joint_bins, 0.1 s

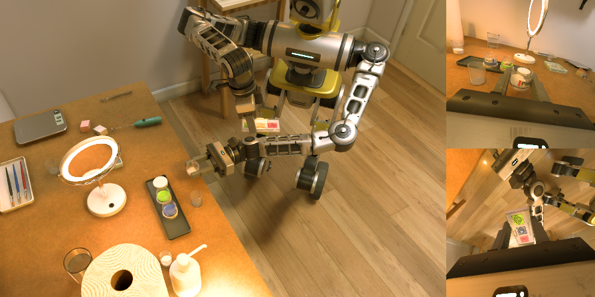R joints 122 21 -105 72 -48 90 -60, 475 -60 967, -8 23 -97, -94 -34 0, 41. L joints 66 -2 -93 69 141 32 110, 570 -217 797, 73 -69 0, -69 -73 0, 39. Torso joints 222. Base. Camera 1212 134 1706, -62 -24 -75, -36 93 0

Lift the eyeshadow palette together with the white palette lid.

128 128 128 128 128 128 128 73 130 127 126 128 129 129 130 3 128 128 128 128
